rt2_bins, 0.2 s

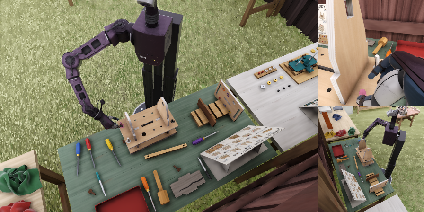R 438 -89 195, -46 47 -75, 71 70 0, 21, tips 13 16 105, 13 63 105, 5 37 62, -8 33 55, -18 33 50. Base. Camera 852 292 1300, -47 -15 -87, -31 95 1

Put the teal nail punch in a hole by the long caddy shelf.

0 133 123 144 128 128 128 190 128 128 128 128 128 128 128 128 128 128 128 128 128 128 128 128 128 128
